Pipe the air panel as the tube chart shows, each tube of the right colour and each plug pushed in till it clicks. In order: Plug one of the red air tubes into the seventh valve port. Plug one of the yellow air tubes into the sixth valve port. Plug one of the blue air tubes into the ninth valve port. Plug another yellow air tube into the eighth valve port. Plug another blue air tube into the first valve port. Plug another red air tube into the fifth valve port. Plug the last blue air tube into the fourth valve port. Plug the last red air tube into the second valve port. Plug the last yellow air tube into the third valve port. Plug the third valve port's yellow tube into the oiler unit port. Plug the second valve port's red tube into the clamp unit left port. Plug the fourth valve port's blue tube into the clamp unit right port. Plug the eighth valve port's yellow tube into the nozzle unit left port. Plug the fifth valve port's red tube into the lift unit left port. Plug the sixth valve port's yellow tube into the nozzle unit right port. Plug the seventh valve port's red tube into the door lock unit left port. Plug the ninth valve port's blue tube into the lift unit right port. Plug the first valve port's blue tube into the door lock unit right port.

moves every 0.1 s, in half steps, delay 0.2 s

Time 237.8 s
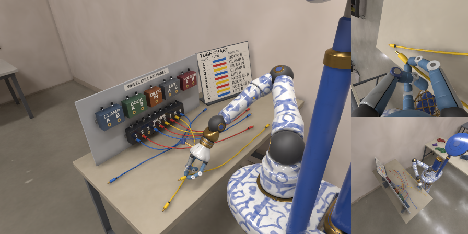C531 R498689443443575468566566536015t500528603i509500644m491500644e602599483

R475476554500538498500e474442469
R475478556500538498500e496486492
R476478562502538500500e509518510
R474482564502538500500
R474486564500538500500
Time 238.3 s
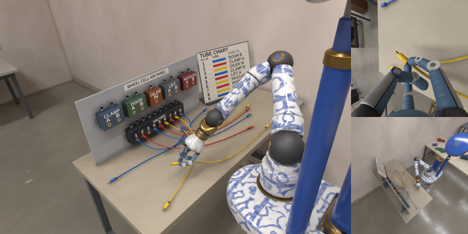C531 R491683458436577490576564511015t500528602i509500644m491500644e597589479

R474490564500538500500
R472492566500540500500
R472494566500540498500e475526518
R472498568500538498500
R472498570500538498500
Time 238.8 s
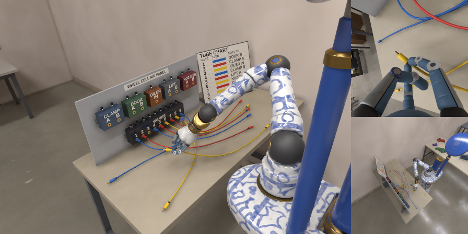C531 R484680476437577512575564484015t500528603i509500644m491500644e594595483

R470498568500538498500
R470500566502540498500e453514511
R472500568502540498500e453518511
R470502570500538500500
R466508570500534500500
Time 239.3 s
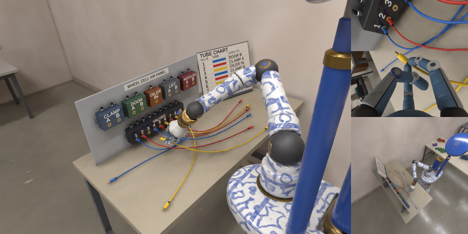C531 R476680496447578533567562459015t500528602i509500644m491500644e583599485

R462516562500526498500
R461522554500516498500
R466524542500508500500
R474522530502504500500e472532508
R485514515
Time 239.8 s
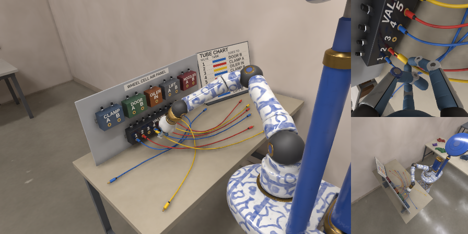C531 R467684513457579543556561444015t500528603i509500644m491500644e569605487

hold
R502500500500500500500
hold
hold
R490516507496506496500
